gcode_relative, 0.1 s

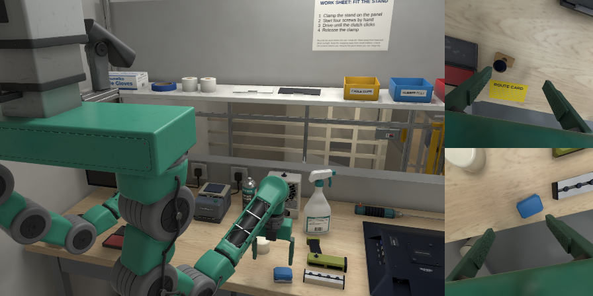R 385 -415 93, 0 0 -100, 0 -100 0, 104. L 513 19 93, 0 0 -100, 0 -100 0, 104. Base. Camera -579 -564 831, 89 28 -35, 29 -96 -3

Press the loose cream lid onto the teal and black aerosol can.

T1 G91 G1 X0.0 Y0.1 Z-0.1
T2 G91 G1 X-0.2 Y-0.2 Z-0.1
